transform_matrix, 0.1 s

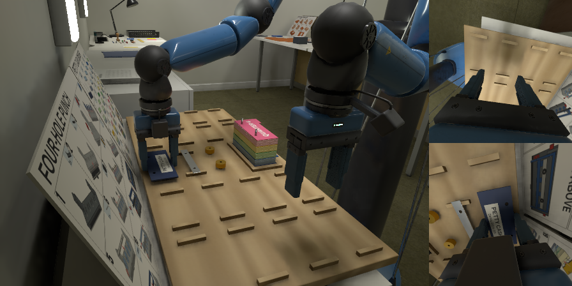R 564 1 36, -1 1 -100, 100 0 -1, 58. L 369 301 120, 0 0 -100, 100 0 0, 68. Base. Camera 667 635 372, -32 -85 -41, -94 34 3
right matrix: 0.002 1.000 -0.006 0.564 1.000 -0.002 0.006 0.001 0.006 -0.006 -1.000 0.036; gripper: 0.058
left matrix: -0.002 1.000 -0.004 0.369 1.000 0.002 -0.001 0.301 -0.001 -0.004 -1.000 0.120; gripper: 0.068
base: 0.000 0.000 0.000

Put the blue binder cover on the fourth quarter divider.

right matrix: 0.002 1.000 -0.005 0.563 1.000 -0.002 0.006 0.001 0.006 -0.005 -1.000 0.048; gripper: 0.052
left matrix: -0.001 1.000 -0.003 0.369 1.000 0.001 -0.001 0.301 -0.001 -0.003 -1.000 0.120
